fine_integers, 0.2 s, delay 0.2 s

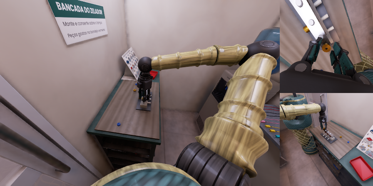R 521 -355 119, 0 1 -100, -100 -1 0, 37. Head -34 38. Camera 122 -49 544, 65 -44 -62, -56 -83 0
52075,-35500,11877,-22285,22038,73,3699,-5950,6620

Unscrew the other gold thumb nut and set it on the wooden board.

52050,-35505,11904,-18188,25519,54,3702,-5937,6622
